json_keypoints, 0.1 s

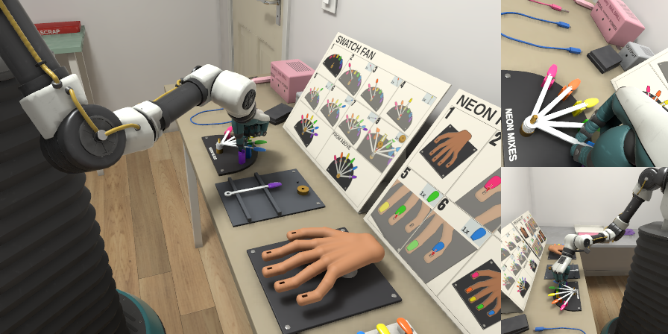R 451 -325 821, 4 11 -99, 98 20 6, 0, tips 16 37 125, 16 55 126, 6 44 65, -10 42 58, -21 41 52. Base. Camera -253 -819 1299, 70 47 -54, 56 -83 0
{"arm": {"points": [446.1, -338.4, 939.7, 441.2, -327.1, 819.9, 460.8, -323.2, 821.2], "thumb": [15.5, 37.2, 124.8], "index": [16.1, 54.6, 126.3], "middle": [6.5, 44.4, 64.6], "ring": [-10.0, 41.7, 57.7], "little": [-21.4, 41.0, 52.4]}, "base": [0.0, 0.0, 0.000]}

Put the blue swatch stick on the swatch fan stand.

{"arm": {"points": [445.9, -338.2, 938.3, 440.9, -327.1, 818.5, 460.5, -323.1, 819.8], "thumb": [16.8, 45.4, 122.5], "index": [17.4, 46.2, 123.6], "middle": [6.5, 44.4, 64.4], "ring": [-10.1, 41.9, 57.5], "little": [-20.6, 40.1, 53.0]}}
